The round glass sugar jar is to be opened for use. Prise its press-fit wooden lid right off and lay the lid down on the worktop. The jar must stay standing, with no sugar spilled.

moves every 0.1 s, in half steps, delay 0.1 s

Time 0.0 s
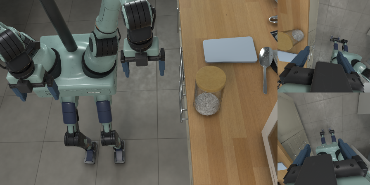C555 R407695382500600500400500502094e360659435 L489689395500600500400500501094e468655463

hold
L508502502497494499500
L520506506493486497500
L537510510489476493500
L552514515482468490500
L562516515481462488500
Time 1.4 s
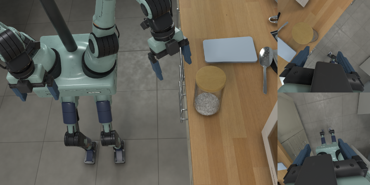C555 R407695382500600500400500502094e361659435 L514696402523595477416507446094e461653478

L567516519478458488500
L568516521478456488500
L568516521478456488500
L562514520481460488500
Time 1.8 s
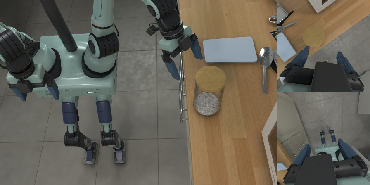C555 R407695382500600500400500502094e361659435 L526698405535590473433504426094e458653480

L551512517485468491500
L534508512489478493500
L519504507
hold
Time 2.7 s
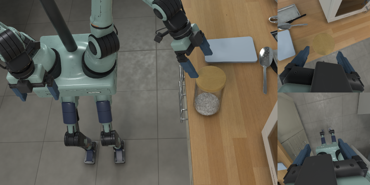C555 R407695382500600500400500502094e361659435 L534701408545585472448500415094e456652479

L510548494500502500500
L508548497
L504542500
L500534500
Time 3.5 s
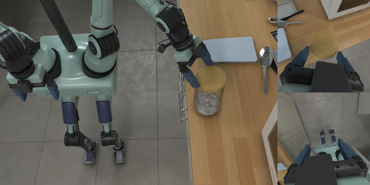C555 R407695382500600500400500502094e361659435 L536713408545585472447500415094e458653477

L499508498
hold
hold
hold
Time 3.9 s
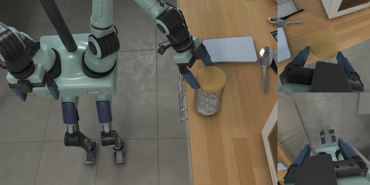C555 R407695382500600500400500502094e361659435 L536715408545585472447500415094e458653477

L500502500500500500490
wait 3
L500500500
L500498500
L500496500
L500492500
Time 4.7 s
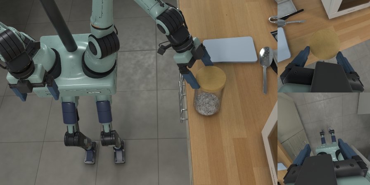C555 R407695382500600500400500502094e361659435 L536715408545585472447500415092e458653477

L500488500
L500484500
L499484498
hold
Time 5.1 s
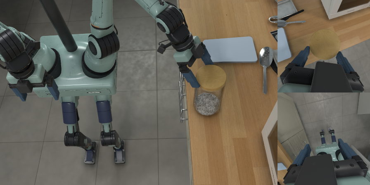C555 R407695382500600500400500502094e361659435 L536712408545585472447500415092e458653477

hold
L500498500
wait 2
L501484497
L501470487
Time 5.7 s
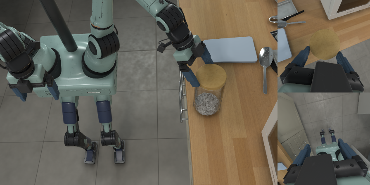C555 R407695382500600500400500502094e361659435 L536712407545585472447500415092e458653477

L502462454
L503470418
L505482388
L506492375
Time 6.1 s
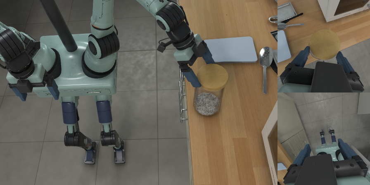C555 R407695382500600500400500502094e361659435 L536707402545585472447500415092e460653474

L507498373
L505506374
L504522379
L504542386
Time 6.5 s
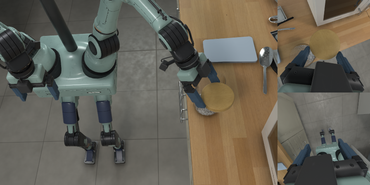C555 R407695382500600500400500502094e360659435 L538706378545585472447500415092e472657456

L504572410
L503596434
L501614464
L500622486
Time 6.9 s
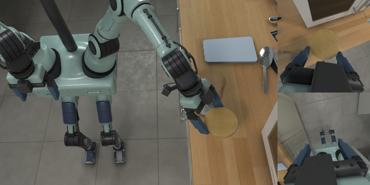C555 R407695381500600500400500502094e360659435 L538716364545585472447500415092e477662447

L499626498
L501624502
L498614501
L500600500
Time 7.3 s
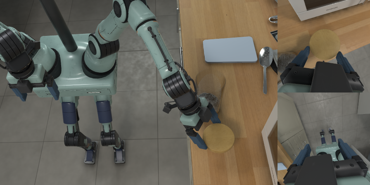C555 R407695382500600500400500502094e360659435 L538736362545585472447500415092e479665443

L498574501
L498552501
L498532501
L500520500
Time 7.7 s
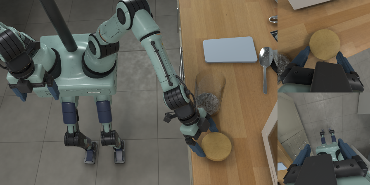C555 R407695382500600500400500502094e361659435 L538751363545585472447500415092e482668439

hold
L500506500
hold
hold
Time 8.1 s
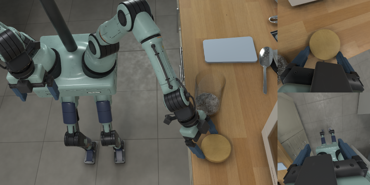C555 R407695382500600500400500502094e361659435 L538753362545585472447500415092e482668438

L500502500501500502510
hold
hold
L498500501
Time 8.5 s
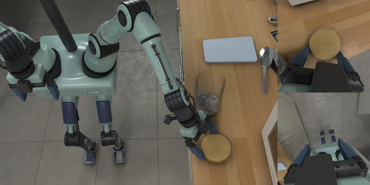C555 R407695382500600500400500502094e361659435 L538754363545585472447500415094e482668438

L495502503
L488502507
L480500513
L465486520
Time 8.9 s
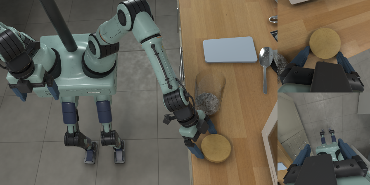C555 R407695382500600500400500502094e361659435 L537754364545585472447500415094e482668439

L452468528
L438440530
L428416529
L425396524
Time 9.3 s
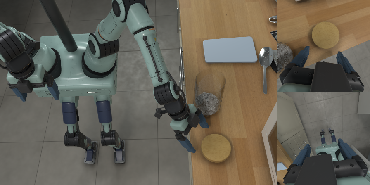C555 R407695382500600500400500502094e361659435 L528746368545585472447500415094e477662446

L426392521500500500500
L438402518
L448418511
L469448508
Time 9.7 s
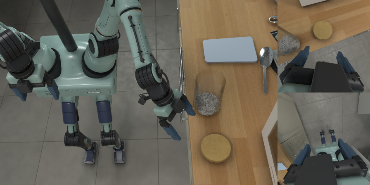C555 R407695382500600500400500502094e361659435 L517731371545585472447500415094e472658455

L483474503
hold
hold
hold
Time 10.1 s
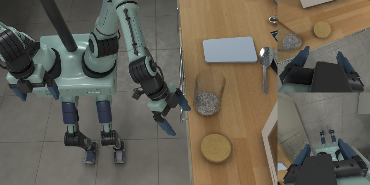C555 R407695382500600500400500502094e361659435 L514726372545585472447500415094e470656458

hold
hold
hold
hold
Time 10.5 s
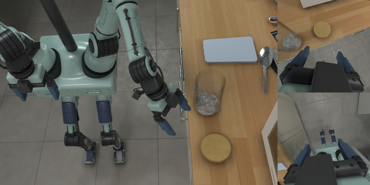C555 R407695382500600500400500502094e360659435 L514726372545585472447500415094e470656458

hold
hold
hold
hold
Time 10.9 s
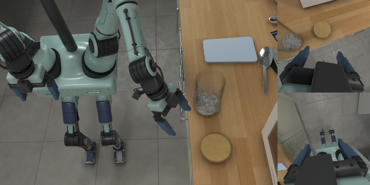C555 R407695382500600500400500502094e360659435 L514726372545585472447500415094e470656458

done
